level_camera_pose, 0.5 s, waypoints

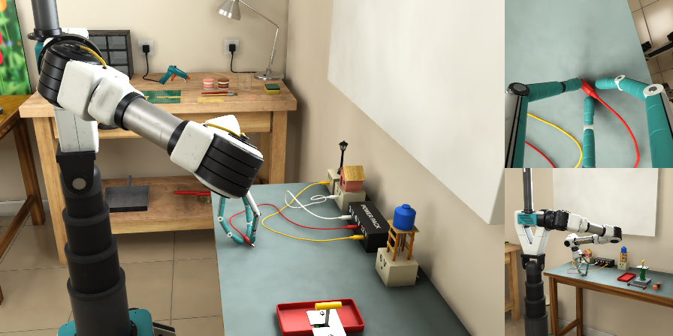R -7 687 1060, 21 96 -21, -68 29 68, 22, tips 0 -17 199, 15 9 200, -15 9 199. Camera 703, 0 41 91, 100 -1 0
R498672515521596479432529568022t500500500i500500500m500500500

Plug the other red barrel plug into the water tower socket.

R499672514521596479432529567018i496498500m504498500
